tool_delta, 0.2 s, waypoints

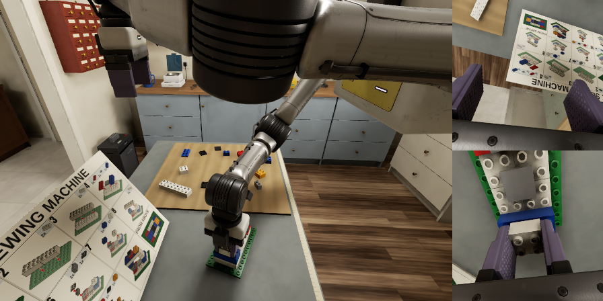R 1 483 354, 0 100 0, 93 0 -37, 31. L -191 107 461, 0 100 0, 3 0 -100, 94. Base. Camera 549, 0 50 87, 100 0 0

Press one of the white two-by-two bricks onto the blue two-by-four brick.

R501500508500500500470 L500500499 B501500500
